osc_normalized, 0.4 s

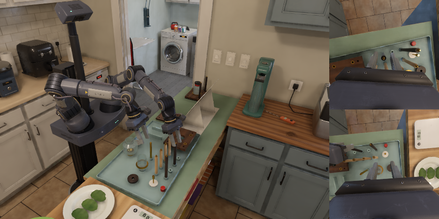R 603 -220 1142, 37 0 -93, 0 -100 0, 36. L 696 -52 1042, 36 -10 -93, -26 -97 0, 36. Base. Camera 1096 -921 1817, -41 75 -51, 87 49 2

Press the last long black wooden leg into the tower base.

[0.000, 0.000, 0.000, 0.000, 0.000, 0.000, 0.35, -0.004, -0.002, -0.263, 0.000, 0.000, 0.000, 0.35, 0.000, 0.000, 0.000]
